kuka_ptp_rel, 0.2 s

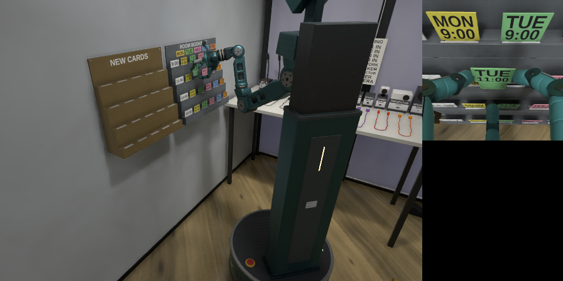R joints -22 50 116 57 -92 122, 538 336 1062, 57 58 -57, 42 -81 -41, 55, tips 0 -36 152, 32 18 152, -29 17 152. Torso joints 480. Base. Camera -862 534 1367, 87 -17 -46, -19 -98 -1

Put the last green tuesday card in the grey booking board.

PTP_REL {A1 2.23, A2 1.28, A3 -4.34, A4 2.06, A5 1.07, A6 -2.93}
GRIP(39.8)
